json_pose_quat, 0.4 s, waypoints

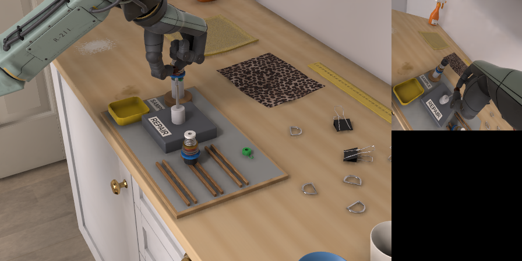R 548 22 1037, 1 0 -100, 83 56 1, 1, tips 22 43 128, 24 73 130, 8 54 76, -14 52 68. Camera 369 -949 1582, 18 81 -56, 97 -23 -2
{"arm": {"position": [0.548, 0.022, 1.037], "rotation": [0.003, 0.470, 0.883, 0.001], "gripper": 0.001, "thumb": [0.022, 0.043, 0.128], "index": [0.024, 0.073, 0.130], "middle": [0.008, 0.054, 0.076], "ring": [-0.014, 0.052, 0.068]}}

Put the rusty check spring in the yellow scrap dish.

{"arm": {"position": [0.496, 0.077, 1.037], "rotation": [0.001, 0.469, 0.883, 0.001], "gripper": 0.000, "thumb": [0.023, 0.047, 0.126], "index": [0.024, 0.070, 0.128], "middle": [0.008, 0.053, 0.076]}}
